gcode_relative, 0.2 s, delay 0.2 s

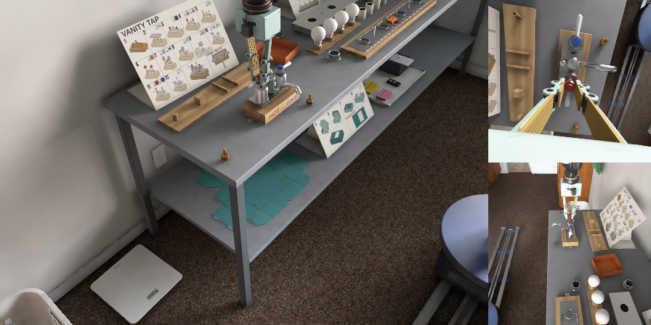R 847 497 957, 0 0 -100, -100 0 0, 26. Base. Camera -37 1519 1842, 50 -52 -69, -75 -66 -5

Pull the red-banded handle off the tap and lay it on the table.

G91 G1 X5.2 Y45.9 Z0.0 A0.0 B0.0 C0.0 S15.6
